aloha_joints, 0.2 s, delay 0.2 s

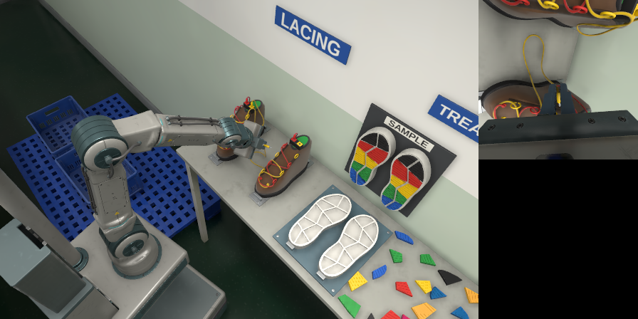R joints 15 2 -6 120 18 17 -131, 549 -159 141, 64 -14 -75, 76 14 63, 7. Torso joints 357. Camera -97 -545 1034, 49 36 -79, 59 -80 0
[0.258, 0.040, -0.096, 2.100, 0.317, 0.300, -2.280, 0.06, 0.357]

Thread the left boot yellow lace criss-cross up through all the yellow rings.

[0.315, 0.061, -0.094, 2.109, 0.474, 0.287, -2.475, 0.00, 0.357]
